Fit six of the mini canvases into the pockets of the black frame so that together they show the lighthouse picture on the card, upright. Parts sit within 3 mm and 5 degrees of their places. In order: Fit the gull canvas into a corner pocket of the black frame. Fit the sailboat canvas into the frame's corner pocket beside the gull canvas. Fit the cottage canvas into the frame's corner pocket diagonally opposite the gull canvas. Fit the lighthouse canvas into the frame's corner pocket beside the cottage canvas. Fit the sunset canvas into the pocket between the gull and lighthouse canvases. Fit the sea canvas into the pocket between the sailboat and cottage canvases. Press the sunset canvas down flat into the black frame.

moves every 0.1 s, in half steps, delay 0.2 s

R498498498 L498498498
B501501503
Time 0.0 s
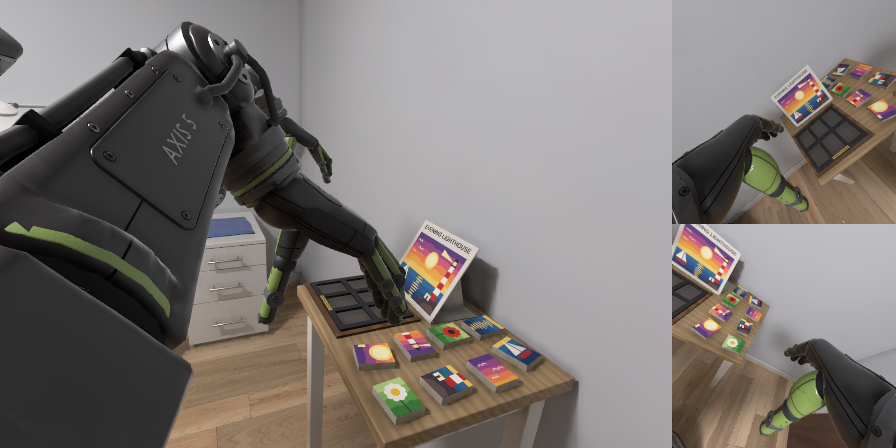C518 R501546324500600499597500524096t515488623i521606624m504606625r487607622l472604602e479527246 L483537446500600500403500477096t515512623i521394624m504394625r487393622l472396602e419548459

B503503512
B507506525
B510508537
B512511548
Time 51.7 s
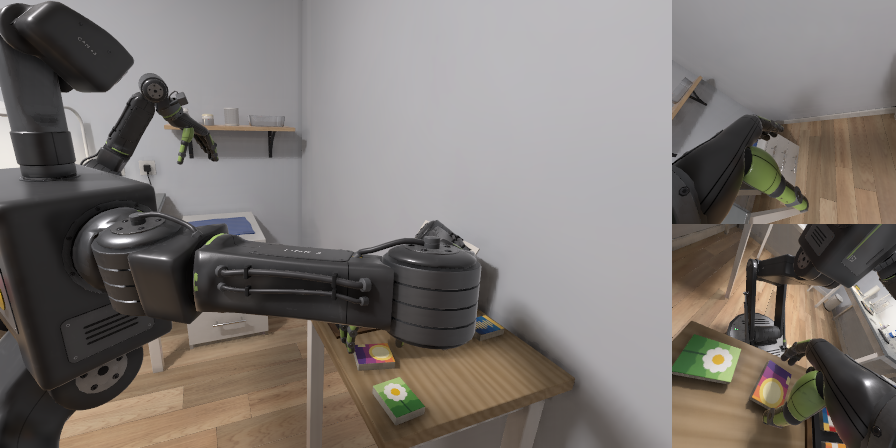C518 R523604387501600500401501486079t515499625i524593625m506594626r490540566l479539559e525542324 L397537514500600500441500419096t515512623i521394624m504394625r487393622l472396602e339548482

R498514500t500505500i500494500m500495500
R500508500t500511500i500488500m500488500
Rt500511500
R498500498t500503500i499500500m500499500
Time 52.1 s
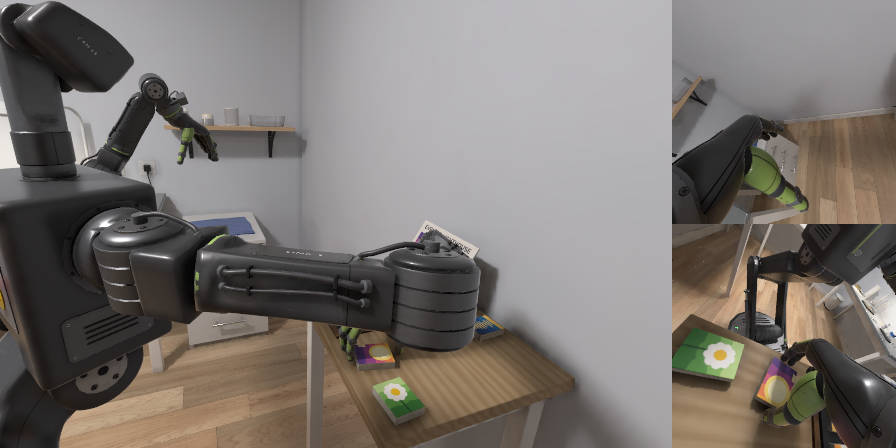C518 R523608387501600500401501486069t515504625i524588626m506589626r490540566l479539559e525543325 L397537514500600500441500419096t515512623i521394624m504394625r487393622l472396602e339548482

Rt500507500i499499500m500501499r500500498l500501499
Rt500512500i499497500m500498499r500500497l501500497
Rl501501497
Rt501512500i500492500m500493500r500500497
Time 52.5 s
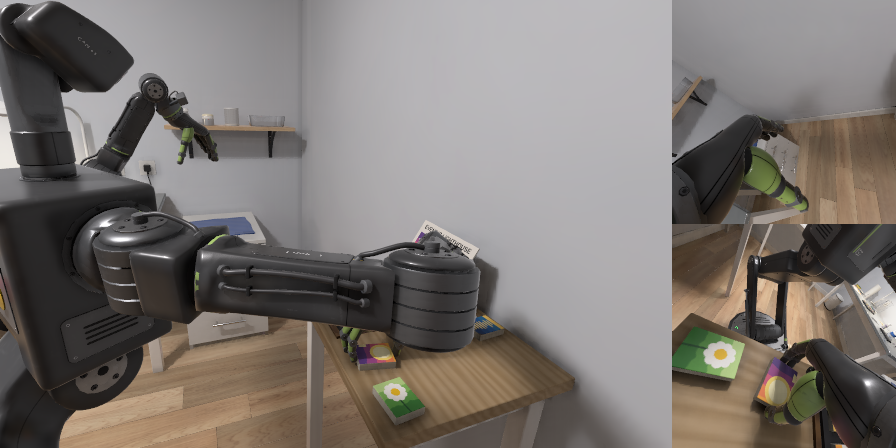C518 R523608387501600500401501486066t515506624i523587625m506588625r490540564l479539558e525543325 L397537514500600500441500419096t515512623i521394624m504394625r487393622l472396602e339548482

Rr500500497l501501498
R500496498l500500498
R500484498r500500497l500500498
R500472500
R498458502500504500500r500501497l500501498
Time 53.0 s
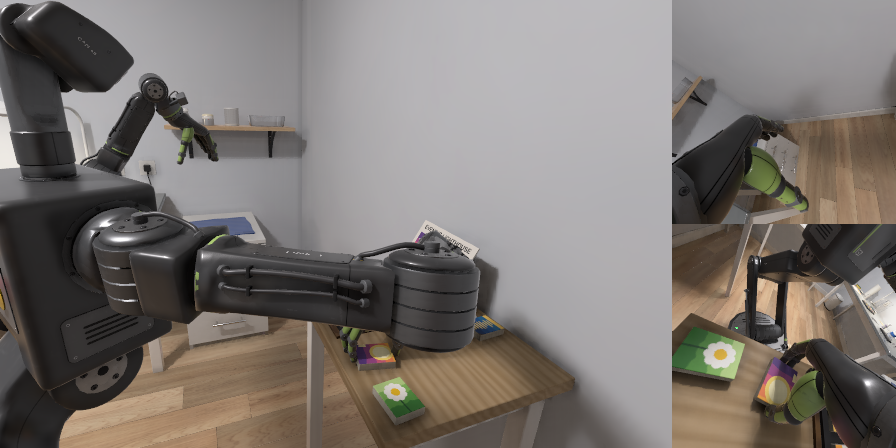C518 R523608387501600500401501486065t515506625i524586626m507587626r490540561l479540555e525543324 L396537514500600500441500419096t515512623i521394624m504394625r487393622l472396602e339548482

R499452506500510500500
R499464514500522500500e498484496
R500480526500538500500r500501499l500501498
R503490536500552502500
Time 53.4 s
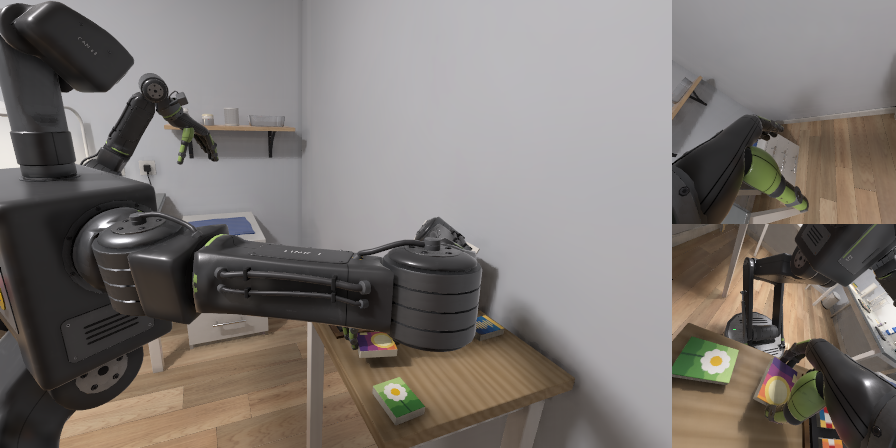C518 R523599388501600500400501492065t515506625i524586626m507587626r490541558l479541552e525541323 L396537514500600500441500419096t515512623i521394624m504394625r487393622l472396602e339548482

R504496542500562502500
R504498544500566500500r499501499
R502498542500568500500
R502498544502568500500
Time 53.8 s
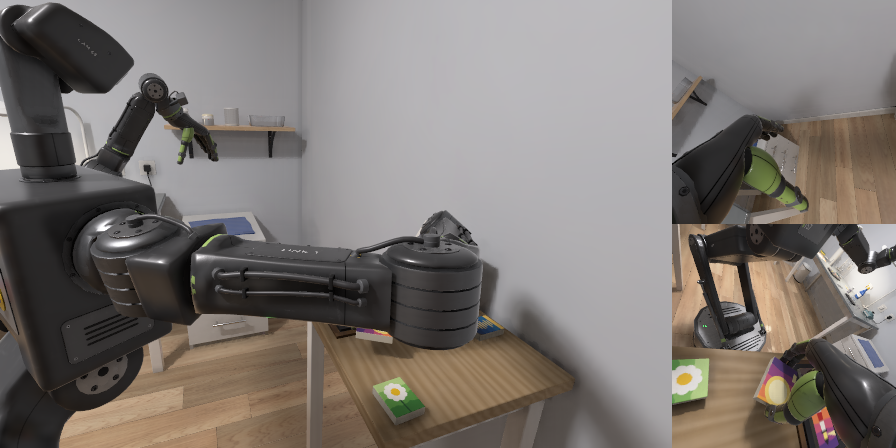C518 R524598396500600499406500533065t515506625i524586626m507587626r490542557l478542551e524541321 L397537514500600500441500419096t515512623i521394624m504394625r487393622l472396602e339548483

R502498544502568500500
R504498544500568500500e495492486
R504498546500568500500
R502496546502566498500
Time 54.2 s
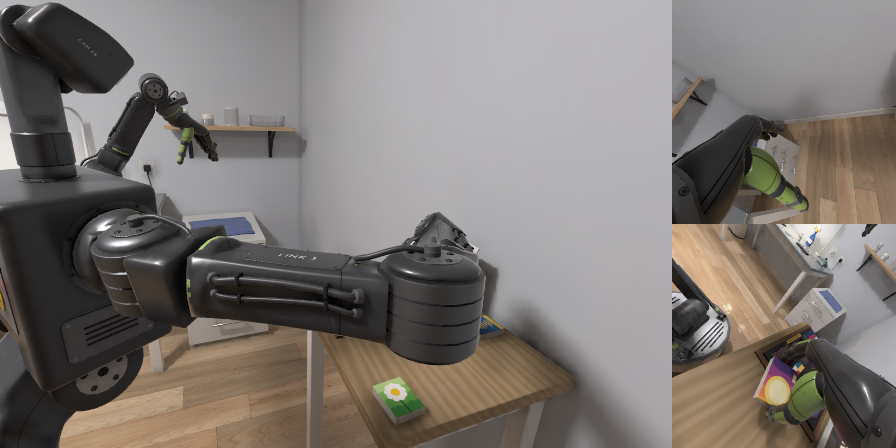C518 R525598406500600499435500576065t515506625i524586626m507587626r490542556l478542551e523541318 L397537513500600500441500419096t515512623i521394624m504394625r487393622l472396602e339548483

R500498544502566498500
R502498544502568500500
R502498546502568500500
R502498546500568498500e508474539
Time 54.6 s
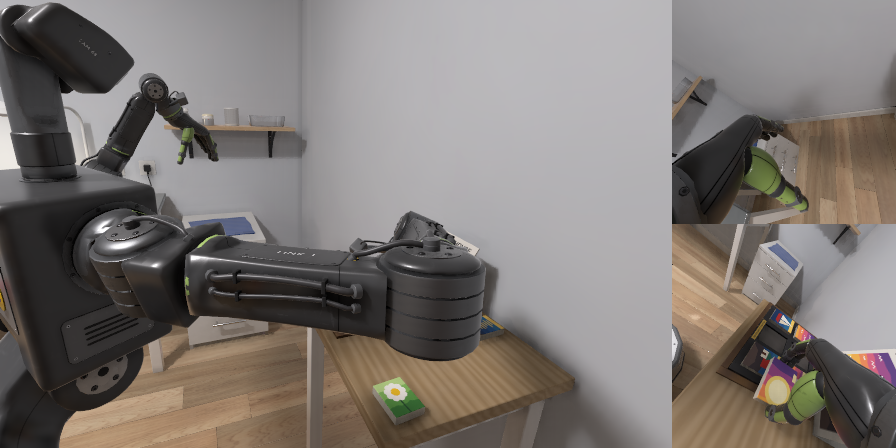C518 R526598416500600499480501598065t515506625i524586626m507587626r490542556l478542551e524539319 L397537514500600500441500419096t515512623i521394624m504394625r487393622l472396602e339548483

R502498544498566498500e509472551
R502498544500566498500
R502502544500570500500
R504504544500570498500
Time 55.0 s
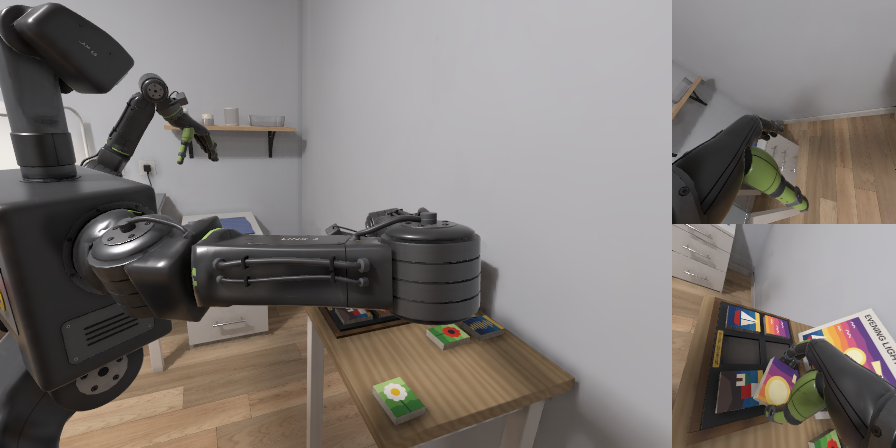C518 R527598426500600499531501595065t515506625i524586626m507587626r490542556l478542551e525535329 L396537514499600500441500419096t515512623i521394624m504394625r487393622l472396602e339549483

R504506544500568498500
R504510544500566498500
R504514540500562498500e491496595
R503512532500550500500e489496575
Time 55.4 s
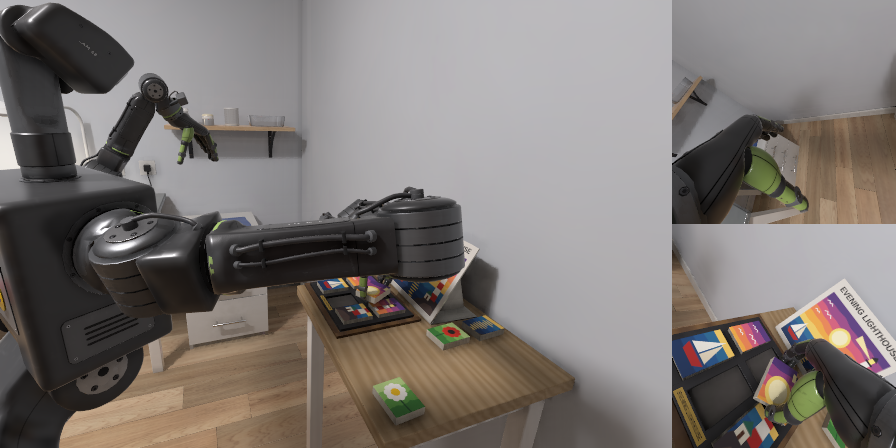C518 R528599436500600500574500568065t515506625i524586626m507587626r490542556l478542551e526533348 L396537514500600500441500419096t515512623i521394624m504394625r487393622l472396602e339548483

R502510522500536500500e489500557
R501504512500522498500
R501502506500512498500
hold
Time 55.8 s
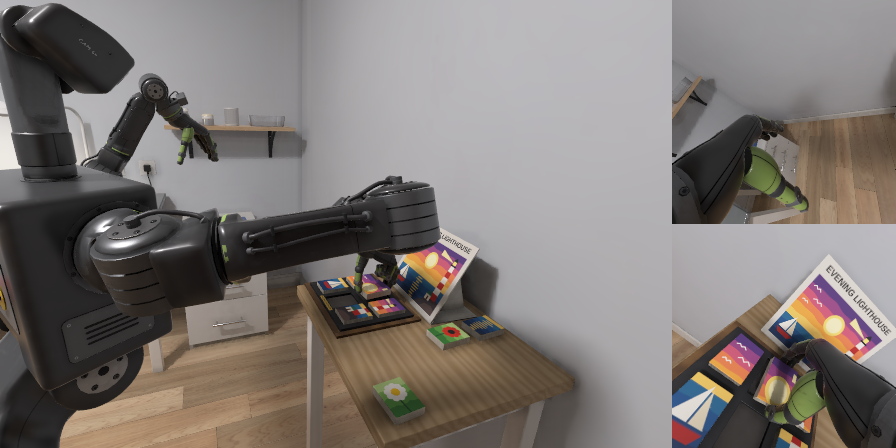C518 R528602443501600500592500539065t515506625i524586626m507587626r490542556l478542551e524533361 L396537514500600500441500419096t515512623i521394624m504394625r487393622l472396602e339548482

hold
hold
hold
hold
R502498496
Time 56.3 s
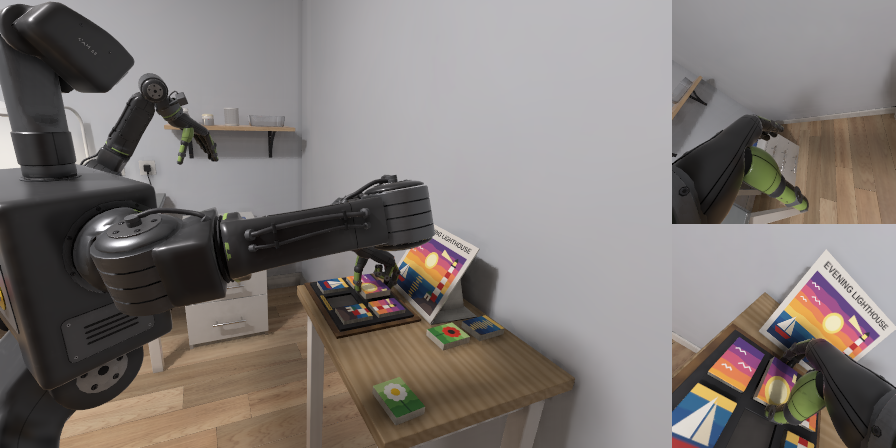C518 R528602444501600500593499536065t515506625i524586626m507587626r490542556l478542551e523533362 L396537514500600500441500419096t515512623i521394624m504394625r487393622l472396602e339548482

hold
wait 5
R500500500500502500500
R500504500
R500506500498502500500
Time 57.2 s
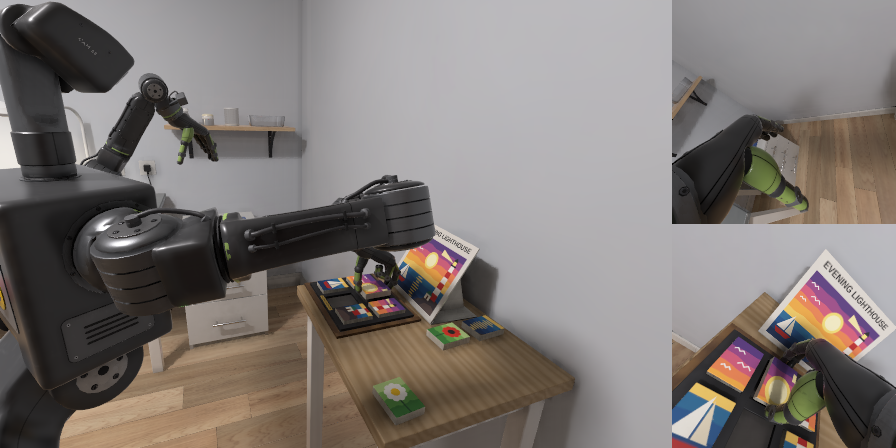C518 R529602444501600500593499536065t515506625i524586626m507587626r490542556l478542551e523533362 L396537514500600500441500419096t515512623i521394624m504394625r487393622l472396602e339548482

R500508498
R500508498
R500506498
R500504498
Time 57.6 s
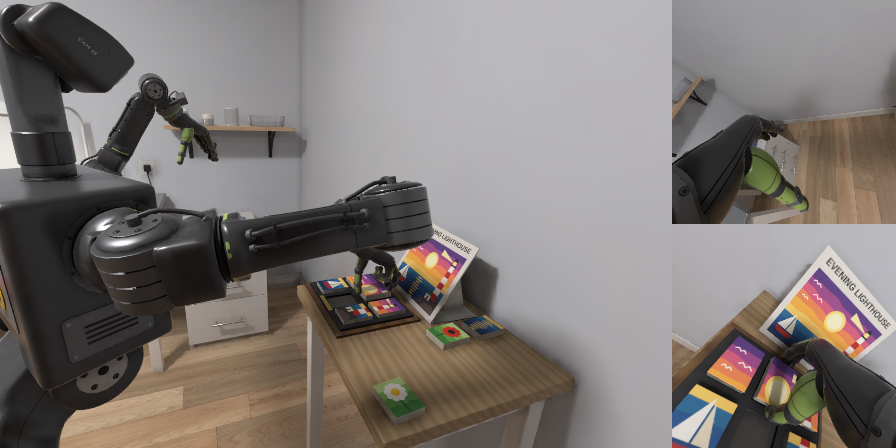C518 R528604444501600499594500535065t515506625i524586626m507587626r490542556l478542551e523534363 L396537514500600500441500419096t515512623i521394624m504394625r487393622l472396602e339548482

R500502498
R500500498
hold
hold
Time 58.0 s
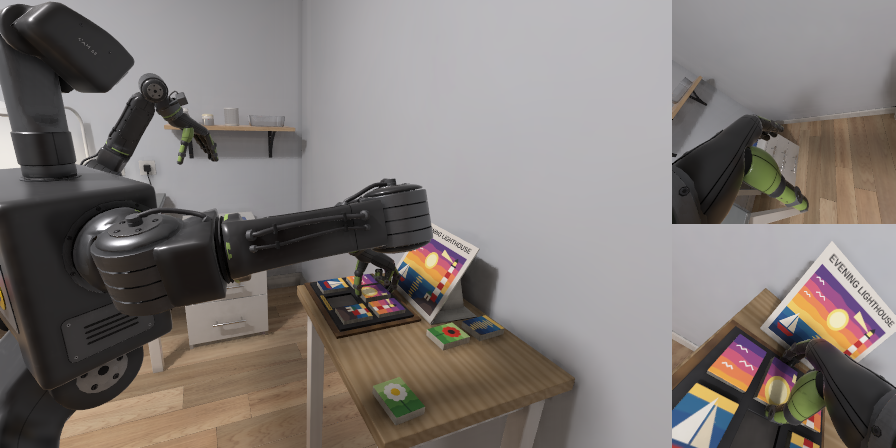C518 R529605444501600499594499535065t515506625i524586626m507587626r490542556l478542551e523535363 L396537514500600500441500419096t515512623i521394624m504394625r487393622l472396602e339548482

R500498498t501506500i500497500m499497500
R500494498t500499500i500499500m500499500
R500488498t500498500i500502500m500502500
R500480496t500496500i500504500m500504500
R501470492i500504500m500504500
R503466484i500503500m500503500r500499501l500499501
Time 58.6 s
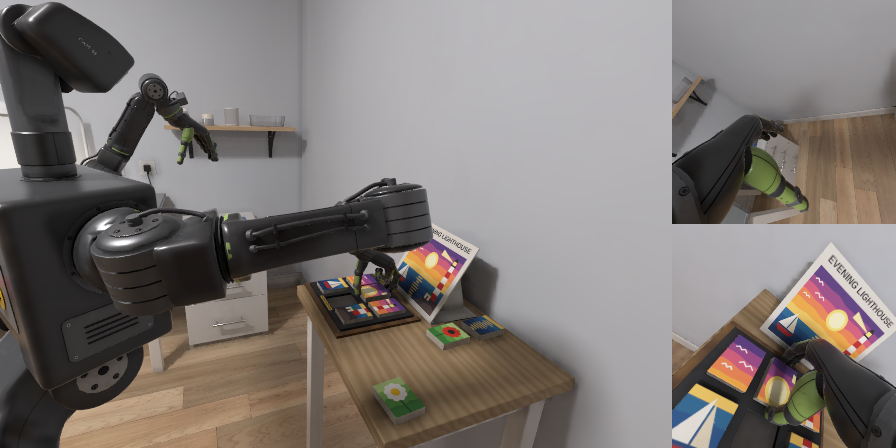C518 R529604444501600499594500535069t515504624i524588626m507588626r490542556l478542551e523534362 L396537514500600500441500419096t515512623i521394624m504394625r487393622l472396602e339548482

R506474461t500497500i500505500m500505500r501497503
R510486437r500499506l500499504
R517494420502498500500r500499505e511496419
R524498411l501499506
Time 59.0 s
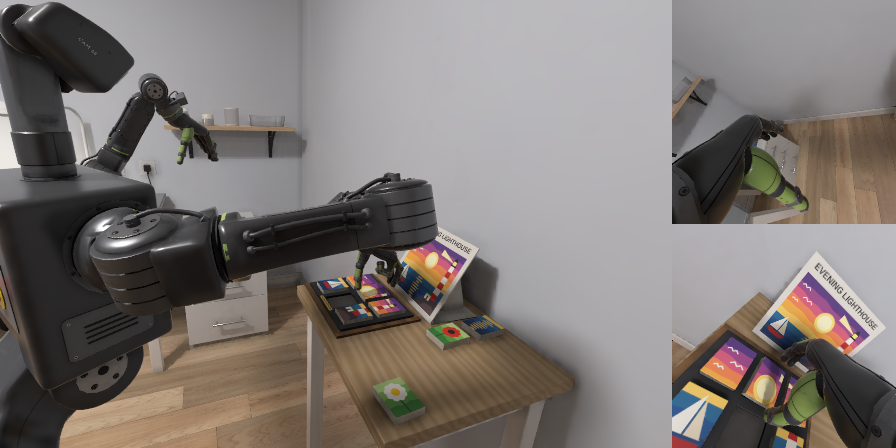C518 R530598438501600499594499535078t515500624i524593626m507594626r490540558l478541552e525532354 L396537514500600500441500419096t515512623i521394624m504394625r487393622l472396602e339548482

R526498413500498502500r500500502l501500503
R529498421r500500502l500500503
R534498431r500500502l500500502
R537500438500498500500r500500502
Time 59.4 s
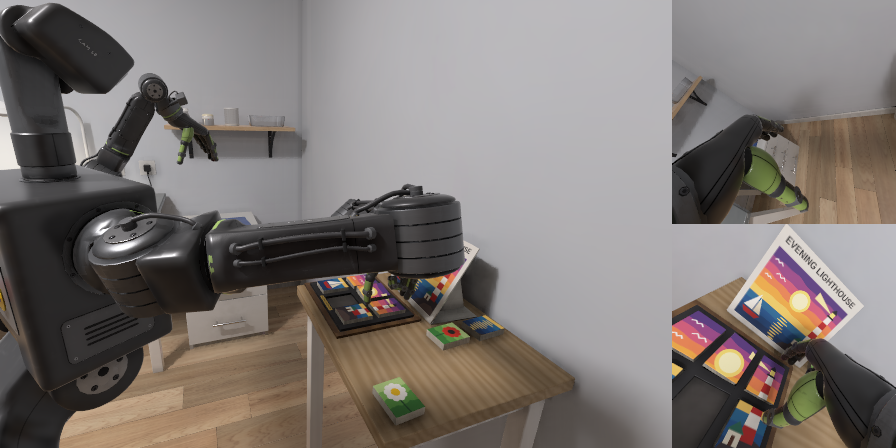C518 R535598420501600500593499536081t515499624i524595626m506595626r490540563l479540557e526534333 L396537513500600500441500419096t515512623i521394624m504394625r487393622l472396602e339548483

R537500446r500500502
R542498454500498500500l501499501
R547496464
R548498472e491500471
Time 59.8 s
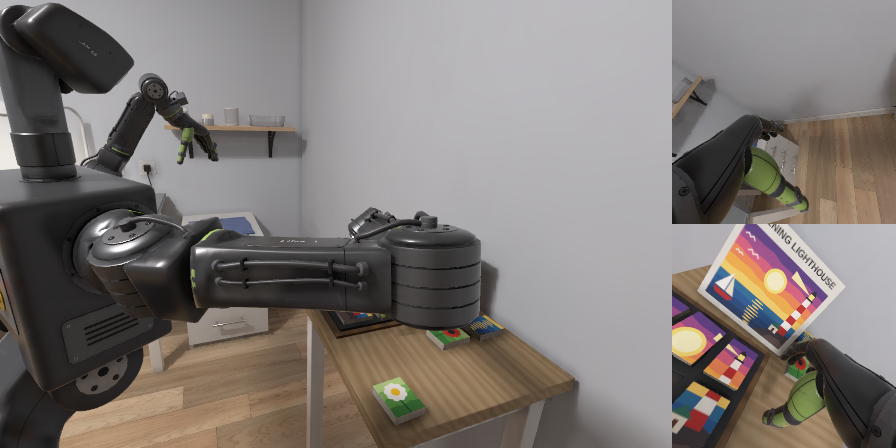C518 R544598407501600499593500537081t515499624i524595626m506595626r490540565l478540559e524538319 L396537514500600500441500419096t515512623i521394624m504394625r487393622l472396602e339549483

R550498479500498500500
R553498487
R556500495
R561498504
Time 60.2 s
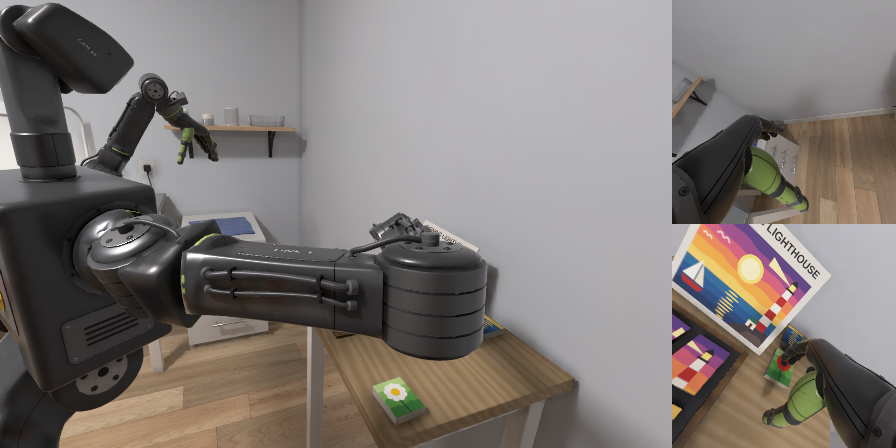C518 R555598401500600499592500538081t515499624i524595626m506595626r490540566l479539560e522538315 L397537514500600500441500419096t515512623i521394624m504394625r487393622l472396602e339549483

R564500514
R564504520500498500500
R565506528
R563506532502498498500
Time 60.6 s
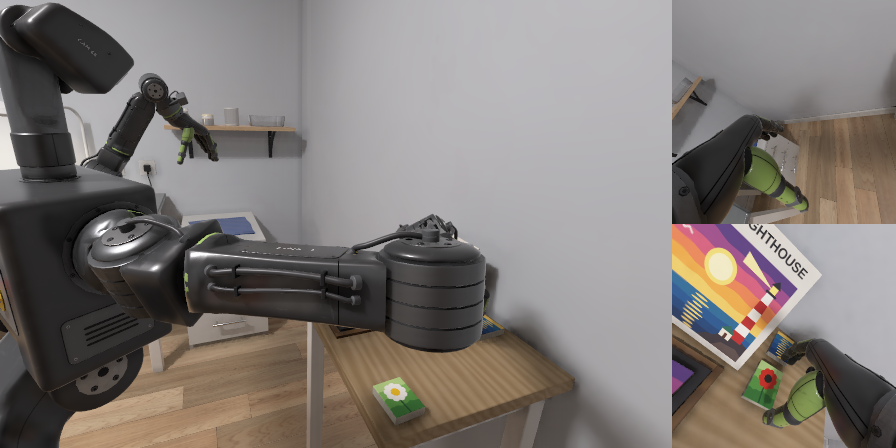C518 R569599403500600499592501539081t515499624i524595626m506595626r490540566l479539560e524538321 L397537514500600500441500419096t515512623i521394624m504394625r487393622l472396602e339549483

R553506529
R540506524e506498544
R524504516e503496530
R511500507
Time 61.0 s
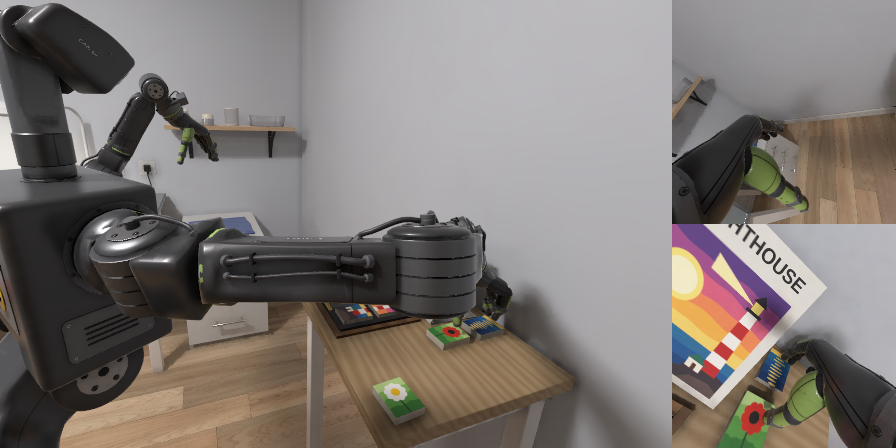C518 R582601410500600499592501540081t515499624i524595626m506595626r490540566l479539560e526537333 L397537514499600500441500419096t515512623i521394624m504394625r487393622l472396602e339548482

hold
hold
hold
hold
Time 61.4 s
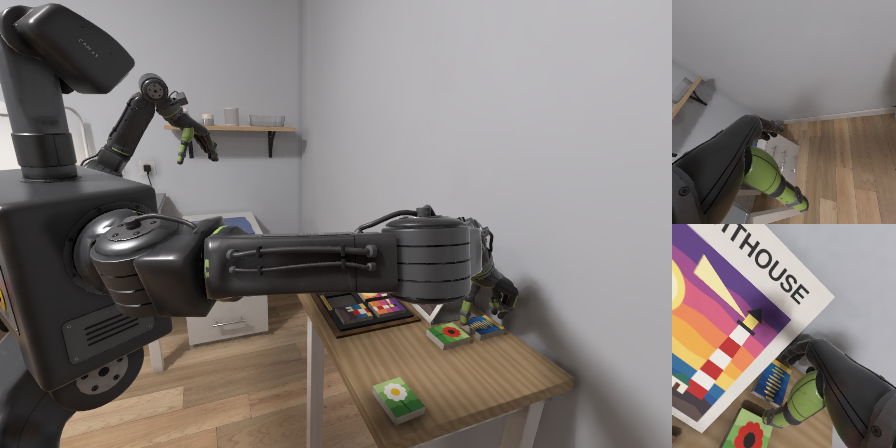C518 R584602412500600500592500540081t515499624i524595626m506595626r490540566l479539560e526537334 L397537513500600500441500419096t515512623i521394624m504394625r487393622l472396602e339549483

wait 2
R502498502
R504502504
R503506506500500498500
R502510504
R502514502
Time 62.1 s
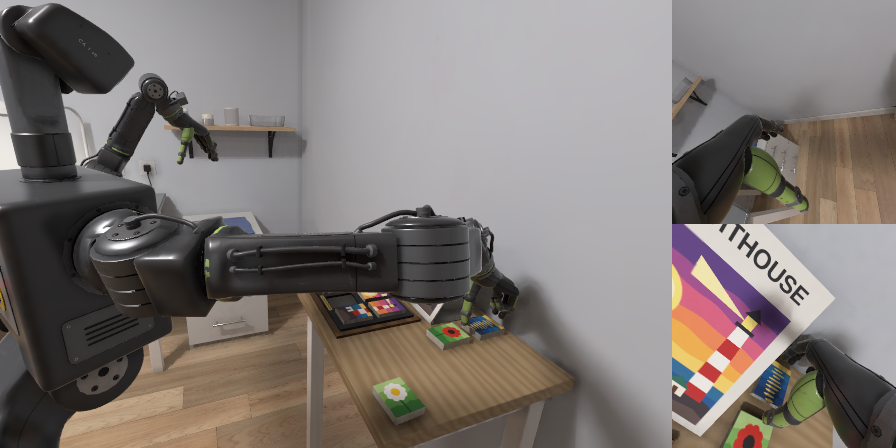C518 R585602413500600500592500540081t515499624i524595626m506595626r490540566l479539560e526538336 L397537514500600500441500419096t515512623i521394624m504394625r487393622l472396602e339549483

R500516500
R500514498
R498510498t500506500i500495500m500495500
R498506498t500512500i500489500m500489500
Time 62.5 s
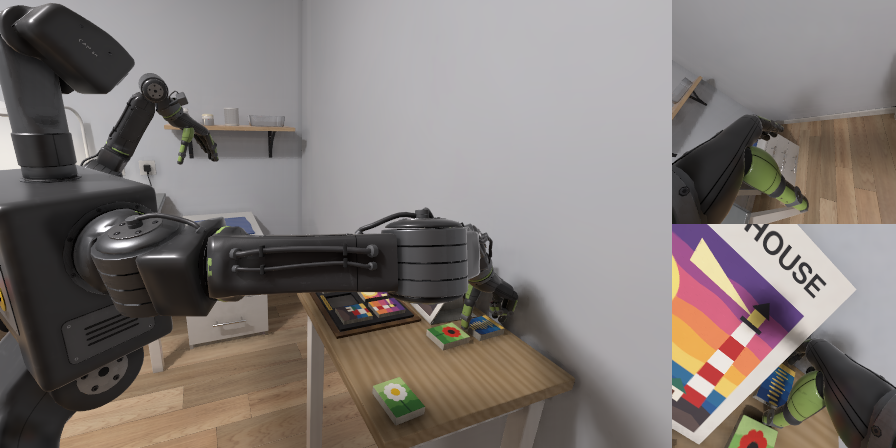C518 R586606413501600500592499540081t515499624i524595626m506595626r490540566l479539560e527539337 L397537514500600500441500419096t515512623i521394624m504394625r487393622l472396602e339549483

R498502500t500512500i500489500m500489500
Rt500502500i500499500m500499500
Rt500506500i499499500m500499499r500501499l500500498
Rt500511500i499497500m500497499r500500497
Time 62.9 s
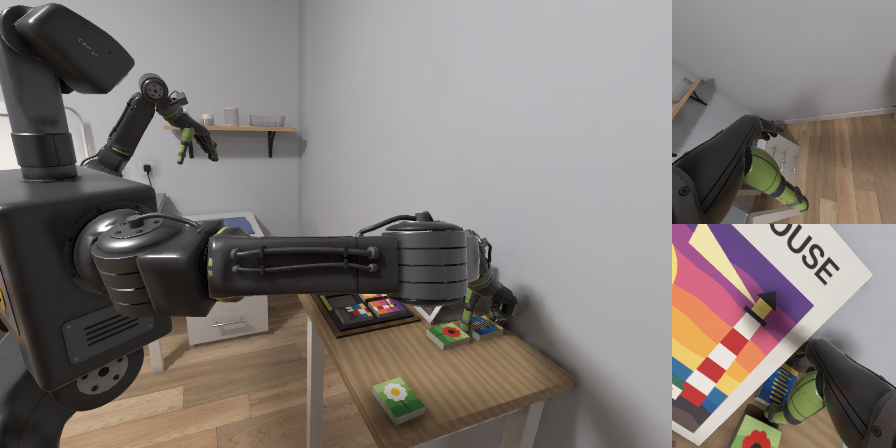C518 R586607413501600500592499540067t515505624i524587626m506588626r490540566l479539560e527539337 L397537514500600500441500419096t515512623i521394624m504394625r487393622l472396602e339549483

Rl501500497
Rt501512500i500493500m500493500r500500497
Rr500500497l501501497
R498496498m500493499r500500497
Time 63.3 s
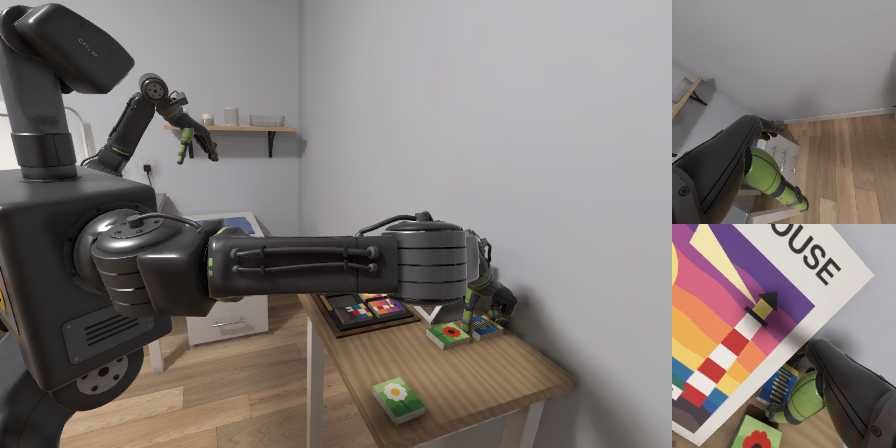C518 R586608413501600500592499540066t515507625i523588625m506588625r490540563l479539557e527539337 L397537514500600500441500419096t515512623i521394624m504394625r487393622l472396602e339549483

R498484498r500500497l500500498
R498470498r500500497l500500498
R496460496
R489456491
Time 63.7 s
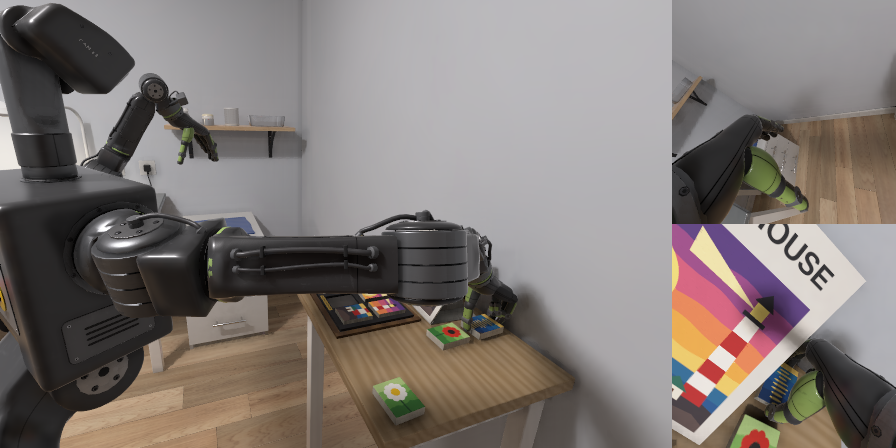C518 R586604413501600500592499540065t516507625i524587625m507588625r490540559l479539554e527539336 L397537514499600500441500419096t515512623i521394624m504394625r487393622l472396602e339549483

R474464482r500501498l500501498
R459478474e494488460
R445490467
R433496466m499495500r499501499l500501499
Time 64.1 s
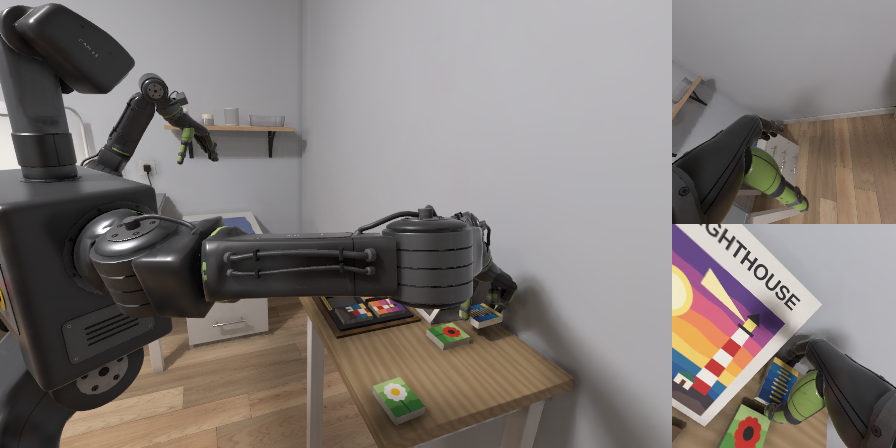C518 R581598410501600500592499540065t516507625i524587625m507588625r490541557l479540552e526536329 L397537514500600500441500419096t515512623i521394624m504394625r487393622l472396602e339548483

R427498473
R428496480500502502500
R427498491t500512499r500502499
R426498499
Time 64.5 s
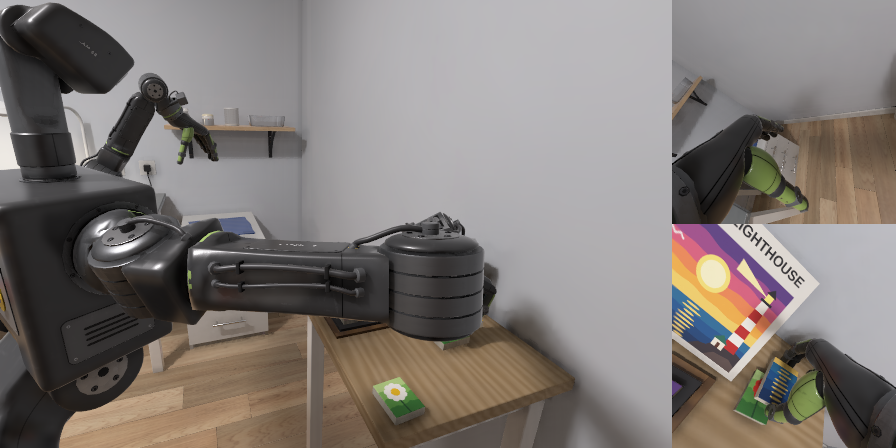C518 R566597403501600500592499539066t516507625i524587625m506588625r490541556l478541551e523537319 L396537513500600500441500419096t515512623i521394624m504394625r487393622l472396602e339549483

R424498507498502500500
R423498513e503490512
R422498523e506486526
R423498531e509486537
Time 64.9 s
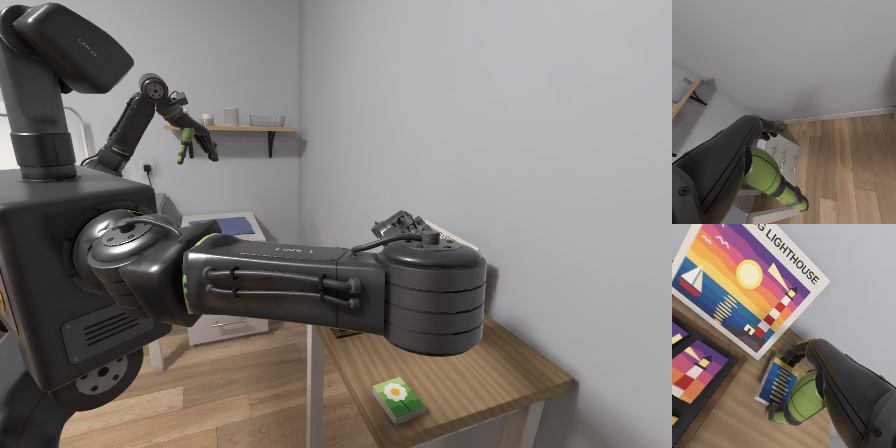C518 R550597405501600500593499538065t515507624i524587625m506588625r490543556l478541551e523537318 L397537514499600500441500419096t515512623i521394624m504394625r487393622l472396602e339548483

R421498541500502502500e511484557
R422498549e511480571
R421502557
R421504563
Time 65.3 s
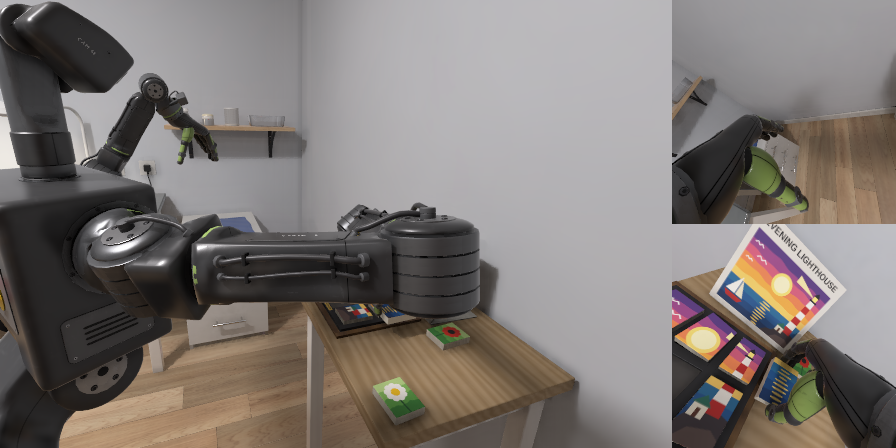C518 R532597414501600500593499537065t515507624i524587625m506588625r490543556l478541551e525534329 L397537514500600500441500419096t515512623i521394624m504394625r487393622l472396602e339549483

R422510571498502500500
R428512573e490490613
R440514564e485494598
R454510548e486500570
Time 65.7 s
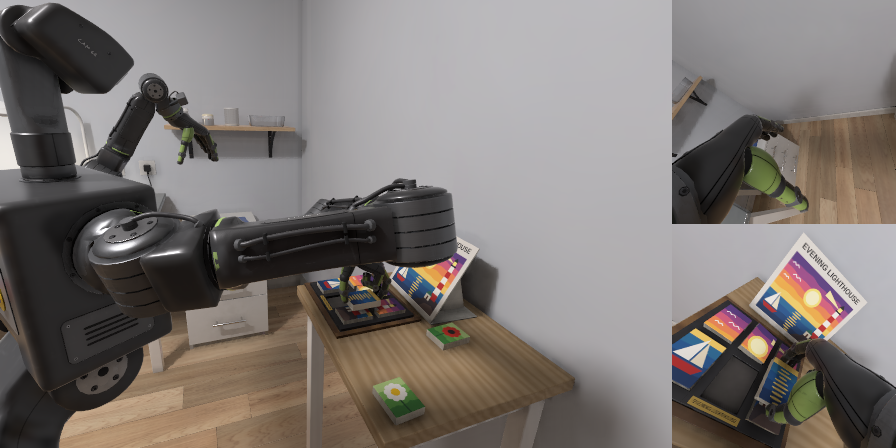C518 R515600429501600499593499536065t515507624i524587625m506588625r490543556l478541551e525531353 L396537514499600500441500419096t515512623i521394624m504394625r487393622l472396602e339549483

R472506529e490502543
R489502513
R496500502
hold
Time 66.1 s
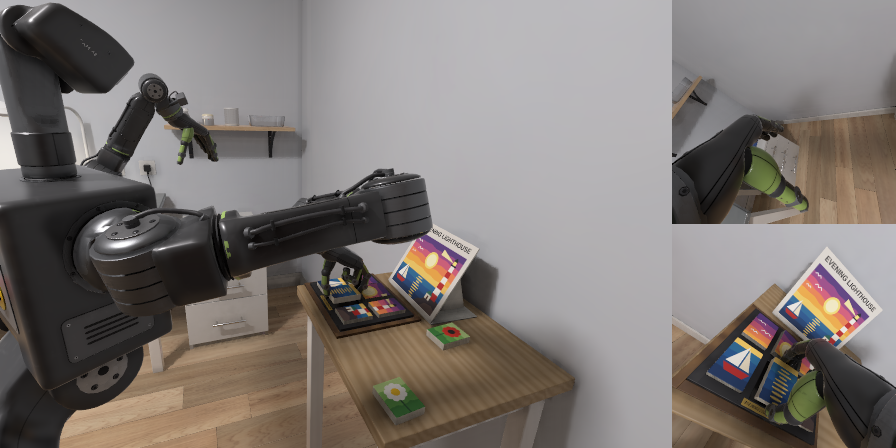C518 R508602437501600499593499536065t515507624i524587625m506588625r490543556l478541551e523531364 L396537514500600500441500419096t515512623i521394624m504394625r487393622l472396602e339548482

R500498498502500500500
hold
hold
hold
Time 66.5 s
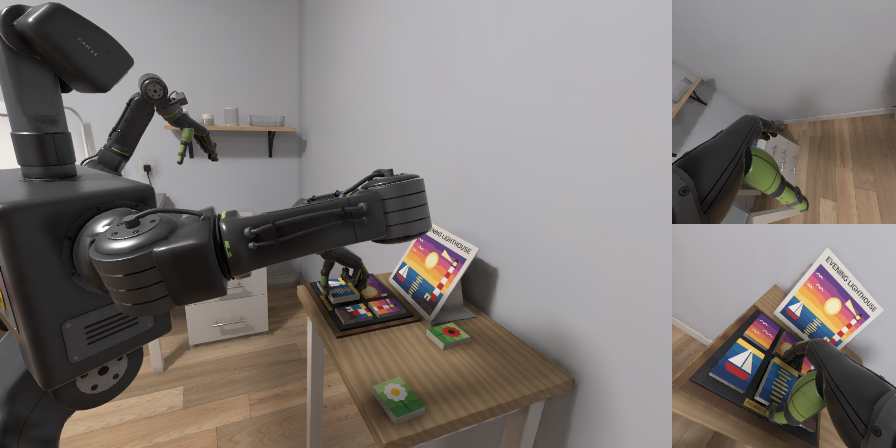C518 R508602437501600500593499536065t515507624i524587625m506588625r490543556l478541551e523531364 L396537514500600500441500419096t515512623i521394624m504394625r487393622l472396602e339548482

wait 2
R502502498500502498500
R502506498
R500508498500502498500
R500508496
R500508496
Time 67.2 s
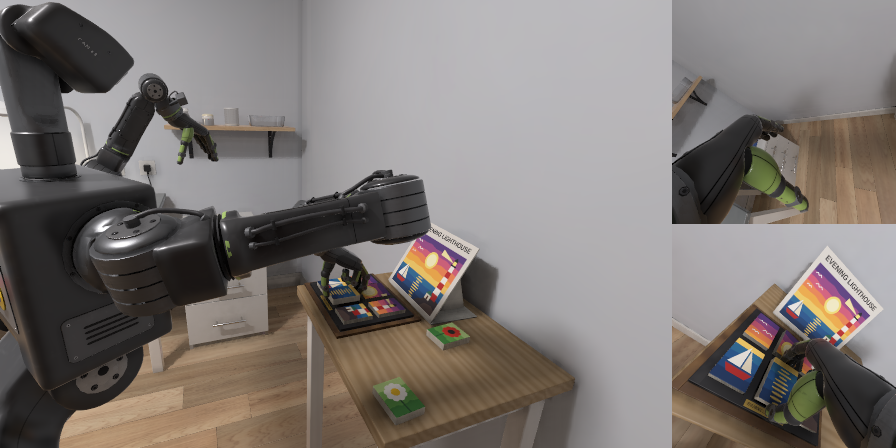C518 R508603437502600500594498535065t515507624i524587625m506588625r490543556l478541551e522532365 L396537514500600500441500419096t515512623i521394624m504394625r487393622l472396602e339548482

R500506498
R500506498
R500504498
hold
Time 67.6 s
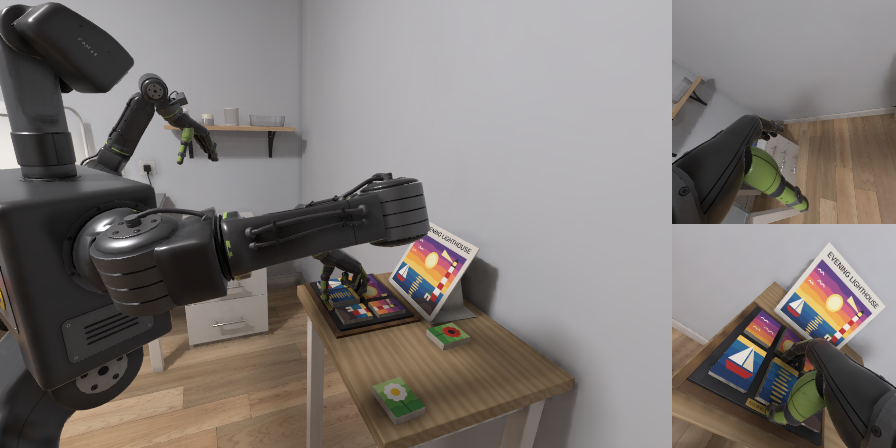C518 R508605437502600500594498535065t515507624i524587625m506588625r490543556l478541551e522533365 L396537514500600500441500419096t515512623i521394624m504394625r487393622l472396602e339548482

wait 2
Rt500506500i500497500m500497500
R500496498t500501500i500500501m500500501
R500494498t500498500i500502500m500502500
R500492498t500497500i500503500m500504500
R500484498
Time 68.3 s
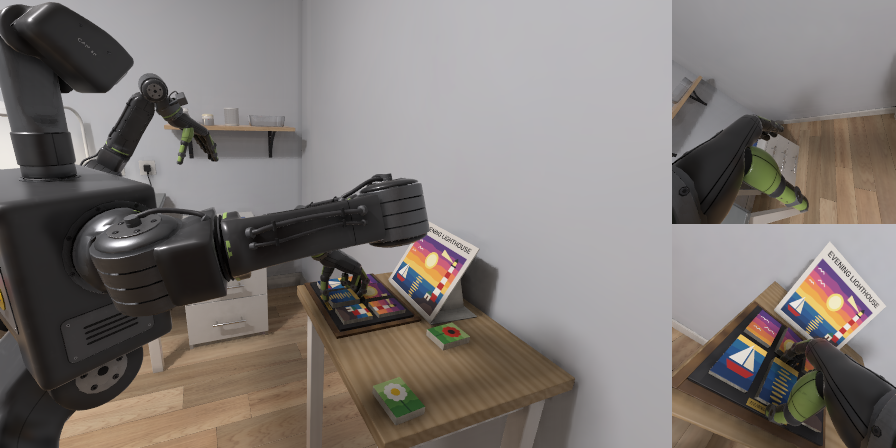C518 R508605437503600500594498535067t515506624i524589626m506589626r490543556l478541551e522533365 L396537514500600500441500419096t515512623i521394624m504394625r487393622l472396602e339548482

R500474498t500498500i500501500m500502500
R498458498m500499500r500498504l500499504
R492446497t500493500i500505500m500504500r500499504l500499503
R481434492t500491500i500508500m500508500r500498507l501498506e493464495
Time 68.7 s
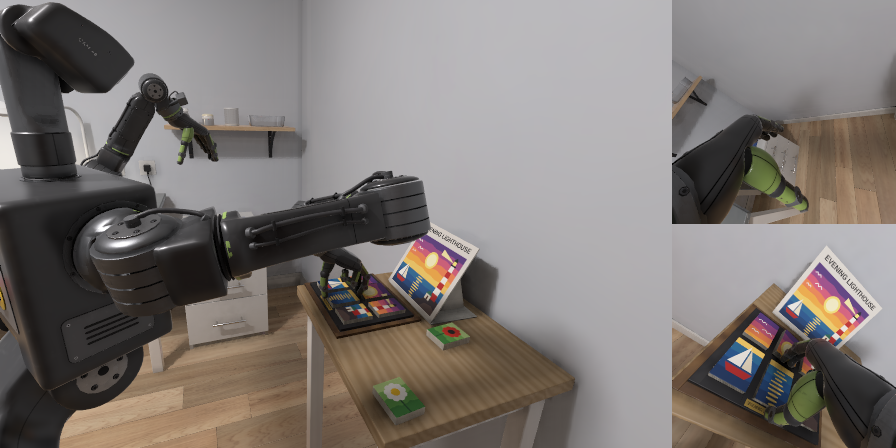C518 R508601437502600500594498535073t515504624i524591626m506592626r490543556l478541551e522531364 L396537514500600500441500419096t515512623i521394624m504394625r487393622l472396602e339548482

R473430486l500500503e491458495
R467430487r500500504l500500503
R465440485r500500502l500500502
R467452487r500500502
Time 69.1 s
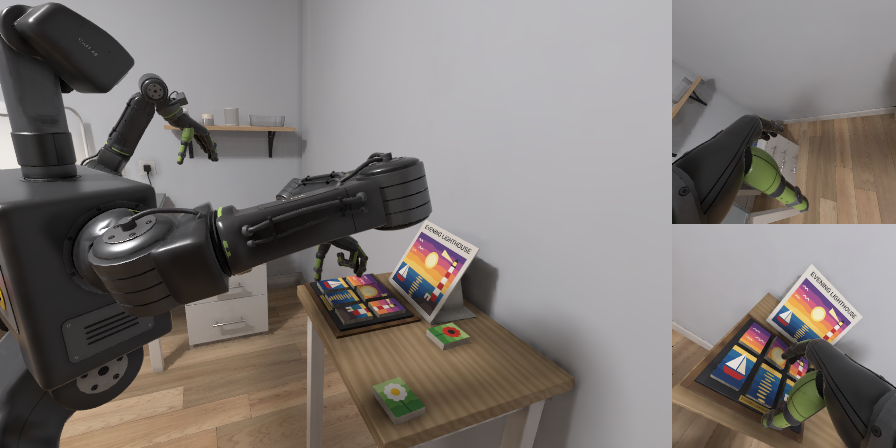C518 R504587435502600500594498535089t515495624i524599626m506599626r490540563l478540556e521523362 L396537514500600500441500419096t515512623i521394624m504394625r487393622l472396602e339548482

R475466488
R485480491r500500502l501500501
R491490495
hold
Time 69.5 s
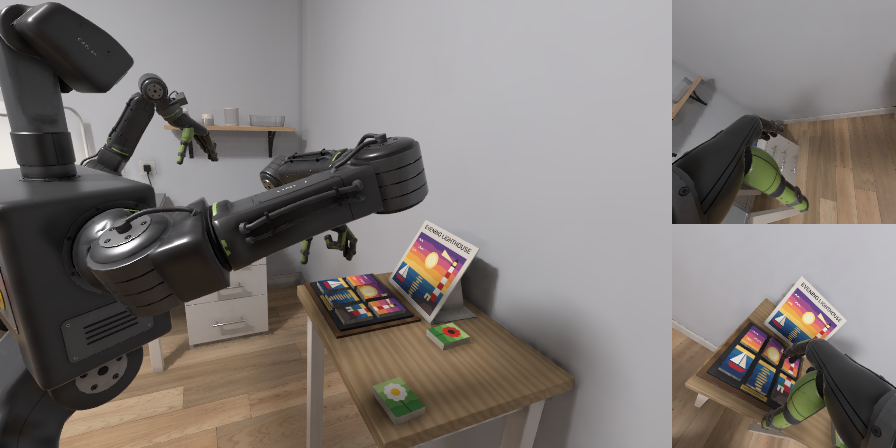C518 R497578433502600500594498535090t515494624i524599626m506599626r490541565l478540558e520519363 L396537514500600500441500419096t515512623i521394624m504394625r487393622l472396602e339548482

Rl500499501
hold
hold
R504500500500500502500
R512504505
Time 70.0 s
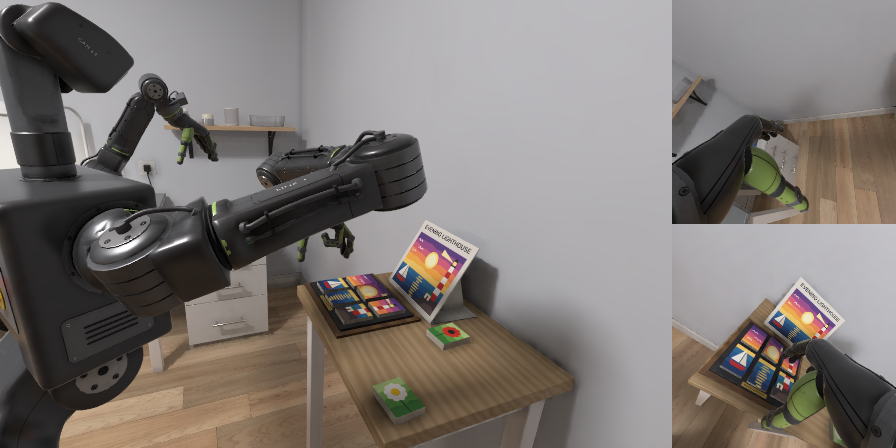C518 R496577432502600500594498535090t515494624i524599626m506599626r490541566l479539560e519519363 L396537514500600500441500419096t515512623i521394624m504394625r487393622l472396602e339548482

R529516513498500504500
R544532522497500508500
R557554529497498512500e510532497
R563570532497498512500e510538501
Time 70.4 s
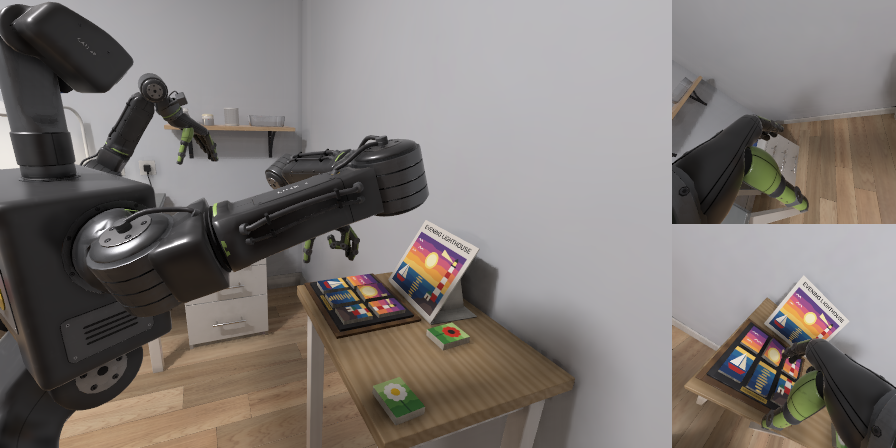C518 R502581436498600498594502534090t515494624i524599626m506599626r490541566l479539560e521522362 L396537514500600500441500419096t515512623i521394624m504394625r487393622l472396602e339548482

R557570527497498510500e509540505
R544560520499500508500e505532508
R527540512500500504500e503522506
R511518505
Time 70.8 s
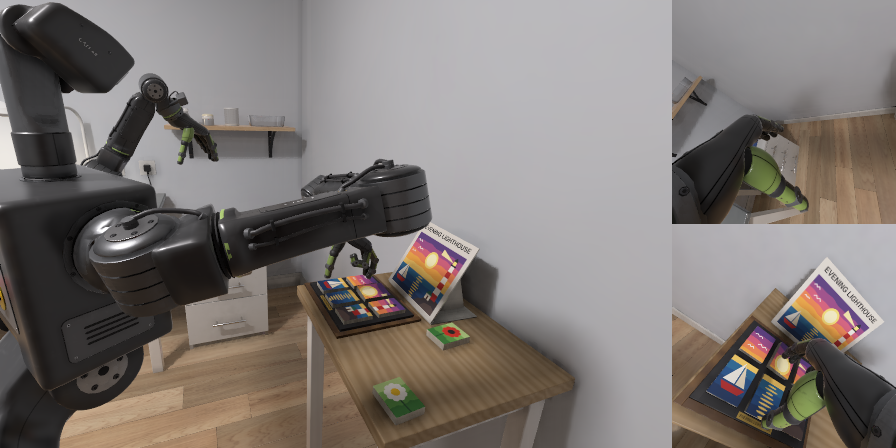C518 R514596442490599495593512535090t515494624i524599626m506599626r490541566l479539560e522530363 L396537514500600500441500419096t515512623i521394624m504394625r487393622l472396602e339549482

R502510500
R500510498500500500500
R500508498
R500506498
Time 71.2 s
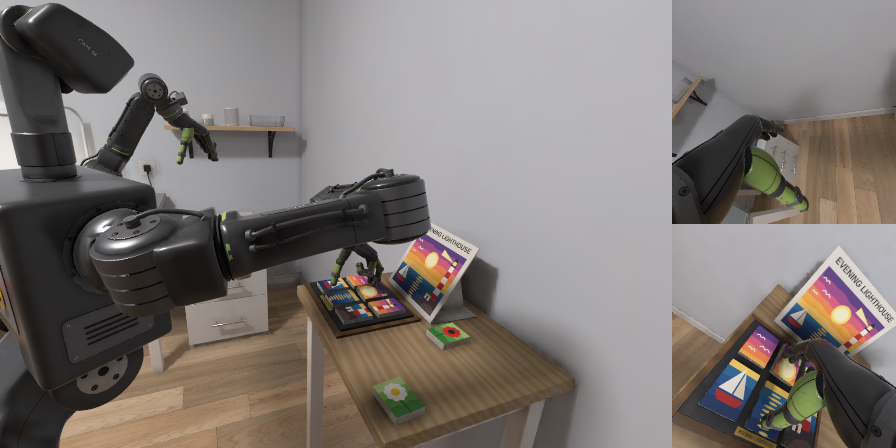C518 R515600443489599495593512536090t515494624i524599626m506599626r490541566l479539560e522532364 L396537514500600500441500419096t515512623i521394624m504394625r487393622l472396602e339548483

R500502496
R499500494
R499500494
R500502496
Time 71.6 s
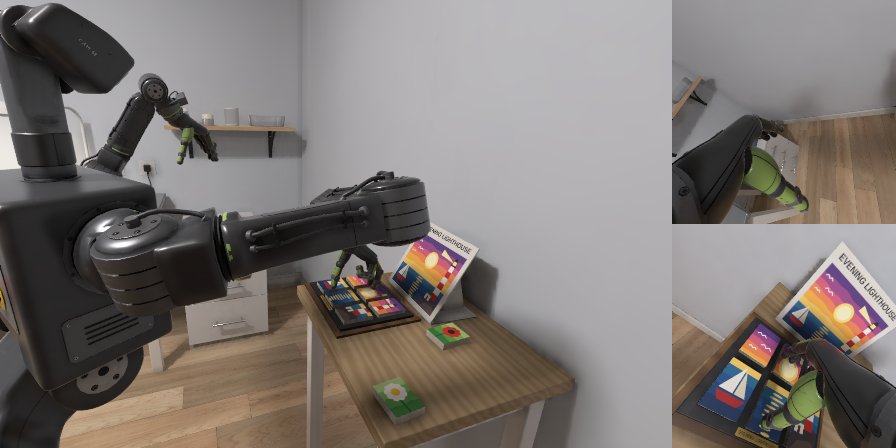C518 R515601443489599495593512536090t515494624i524599626m506599626r490541566l479539560e523532364 L396537514500600500441500419096t515512623i521394624m504394625r487393622l472396602e339548482

R500504496
R500504498
hold
hold
